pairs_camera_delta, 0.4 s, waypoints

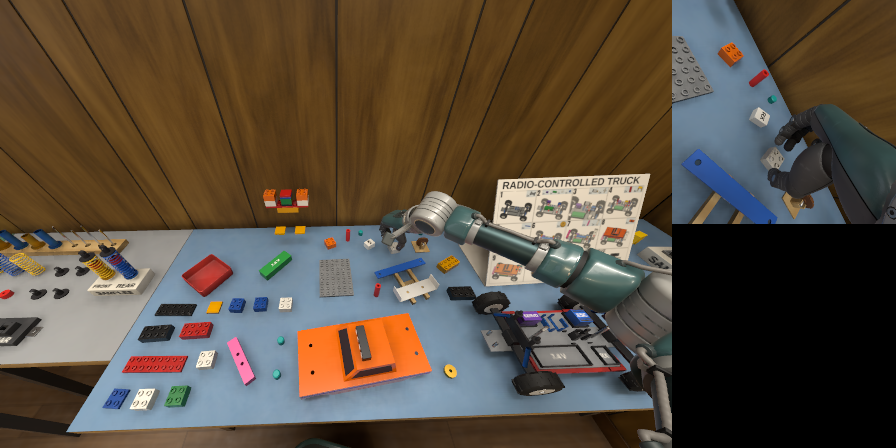R 172 53 669, 17 66 73, -48 -59 65, 30, tips 15 24 124, 24 69 126, 7 69 126, -10 40 66, -21 39 59. Base. Camera 1392, 0 -74 -67

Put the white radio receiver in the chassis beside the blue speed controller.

position x=-59 y=-13 z=+52 rotation rx=+3.0 ry=-3.9 rz=-5.5 thumb thumb_x=+0 thumb_y=+0 thumb_z=+0 index index_x=+0 index_y=+0 index_z=+0 middle middle_x=+0 middle_y=-1 middle_z=+0 ring ring_x=+0 ring_y=+0 ring_z=+0 little little_x=+0 little_y=+0 little_z=+0 | base forward=+0 left=+0 turn_left=+0.0
